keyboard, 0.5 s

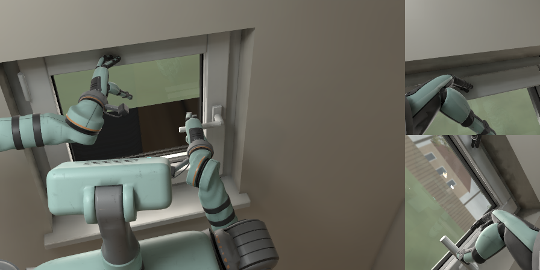R -24 886 952, -6 62 78, -9 -78 62, 30, tips 13 10 104, 13 69 106, 5 37 62. L -190 710 940, 47 50 73, 35 65 -67, 81, tips 13 11 103, 18 -87 105, 3 -89 105. Camera 2192, 1 69 72, 100 -1 0

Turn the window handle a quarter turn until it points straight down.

R> a7 f12 s3 q2 L> middle 1 -2 0
